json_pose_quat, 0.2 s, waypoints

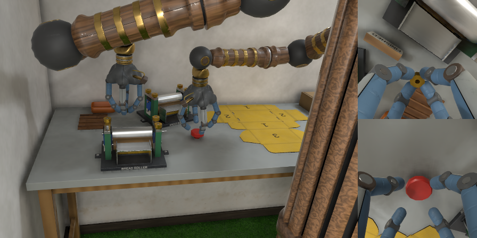R 520 136 59, 7 -10 -99, 98 -17 8, 68, tips 0 -43 179, 44 0 179, 0 44 179, -44 0 179. L 590 423 129, 1 0 -100, -95 33 -1, 19, tips 0 19 179, 19 -1 178, -2 -19 179, -20 1 178. Base. Camera -489 649 594, 84 -35 -41, -36 -93 6
{"right": {"position": [0.520, 0.136, 0.059], "rotation": [0.060, 0.765, 0.641, -0.008], "gripper": 0.068, "thumb": [0.000, -0.043, 0.179], "index": [0.044, 0.000, 0.179], "middle": [0.000, 0.044, 0.179], "ring": [-0.044, 0.000, 0.179]}, "left": {"position": [0.590, 0.423, 0.129], "rotation": [0.004, -0.581, 0.814, -0.001], "gripper": 0.019, "thumb": [0.000, 0.019, 0.179], "index": [0.019, -0.001, 0.178], "middle": [-0.002, -0.019, 0.179], "ring": [-0.020, 0.001, 0.178]}, "base": [0.000, 0.000, 0.000]}

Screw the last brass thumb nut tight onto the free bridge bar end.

{"right": {"thumb": [0.000, -0.044, 0.179]}, "left": {"position": [0.553, 0.445, 0.160], "rotation": [-0.001, -0.698, 0.716, 0.001], "gripper": 0.004, "thumb": [0.000, 0.002, 0.168], "index": [-0.004, 0.000, 0.165], "middle": [0.001, 0.007, 0.163], "ring": [0.004, 0.000, 0.164]}}
